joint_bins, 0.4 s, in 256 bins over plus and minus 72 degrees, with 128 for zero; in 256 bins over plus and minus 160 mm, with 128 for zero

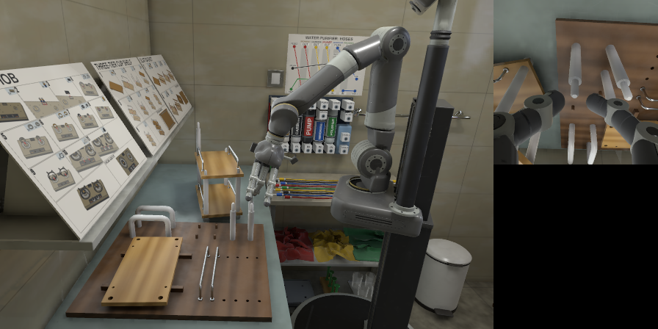R joints -18 -5 15 134 -14 39 -86, 419 214 183, 28 11 -95, -37 93 0, 23, tips 0 -24 175, 30 125 157, 0 22 178, -30 122 159. Torso joints 694. Camera 68 1226 647, 34 -88 -33, -93 -37 3

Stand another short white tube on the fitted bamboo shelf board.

128 135 128 128 127 120 133 39 128 128 128 128 128 128 128 128 128 128 128 128 128
